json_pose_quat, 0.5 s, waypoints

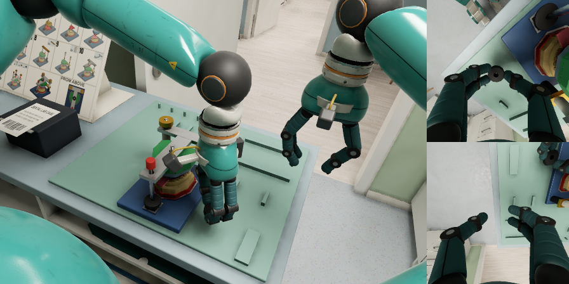R 453 -238 159, 0 1 -100, 1 100 1, 35, tips 0 -26 145, 12 26 147, -12 25 147. L 359 -105 66, -2 -2 -100, 68 73 -3, 21, tips 0 18 145, 12 -19 146, -12 -20 146. Base. Camera 24 -224 467, 75 29 -60, 41 -91 8
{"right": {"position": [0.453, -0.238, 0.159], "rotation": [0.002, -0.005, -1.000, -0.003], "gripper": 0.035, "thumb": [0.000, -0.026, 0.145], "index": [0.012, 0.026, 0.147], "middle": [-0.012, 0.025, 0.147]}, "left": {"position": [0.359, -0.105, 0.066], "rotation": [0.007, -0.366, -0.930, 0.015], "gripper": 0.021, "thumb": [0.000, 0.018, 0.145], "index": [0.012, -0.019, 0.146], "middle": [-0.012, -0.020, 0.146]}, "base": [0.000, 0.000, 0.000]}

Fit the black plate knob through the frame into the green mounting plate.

{"right": {"position": [0.447, -0.218, 0.152], "rotation": [-0.013, 0.090, -0.995, -0.043], "thumb": [0.000, -0.026, 0.146], "middle": [-0.012, 0.024, 0.146]}, "left": {"position": [0.389, -0.038, 0.148], "rotation": [0.004, -0.216, -0.976, 0.013], "gripper": 0.006, "thumb": [0.000, 0.007, 0.141], "index": [0.012, -0.011, 0.144], "middle": [-0.012, -0.011, 0.143]}, "base": [-0.001, 0.000, 0.000]}
